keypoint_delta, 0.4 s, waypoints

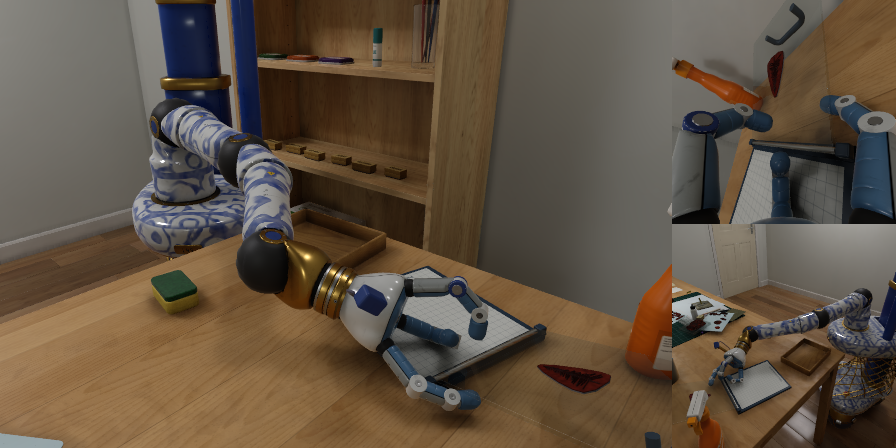R 146 320 405, 90 25 -36, -29 96 -6, 41, tips 0 -21 131, 41 27 147, -15 5 107. Camera 362, 0 39 92, 100 1 0

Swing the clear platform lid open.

R505507498496514495498500500t500500500i492481496m499505502
